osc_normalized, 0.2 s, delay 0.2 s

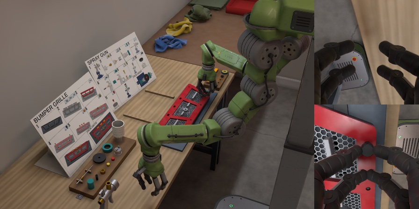R 391 -267 75, 0 0 -100, -100 0 0, 12, tips 19 -12 146, 18 16 146, -18 6 146, -18 -5 146. L 346 481 117, 0 0 -100, 96 -27 0, 29, tips 18 23 146, 18 -23 146, -18 -23 146, -18 23 146. Base. Camera -100 1379 1209, 35 -74 -58, -91 -42 0

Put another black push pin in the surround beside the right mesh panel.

[0.002, 0.000, -0.029, 0.000, 0.000, 0.000, 1.00, 0.000, -0.013, 0.005, 0.000, 0.016, 0.009, 0.000, 0.015, 0.008, 0.000, -0.015, 0.008, 0.000, 0.000, 0.000, 0.000, 0.000, 0.000, 0.53, 0.000, 0.000, 0.000, 0.000, 0.000, 0.000, 0.000, 0.000, 0.000, 0.000, 0.000, 0.000, 0.000, 0.000, 0.000]
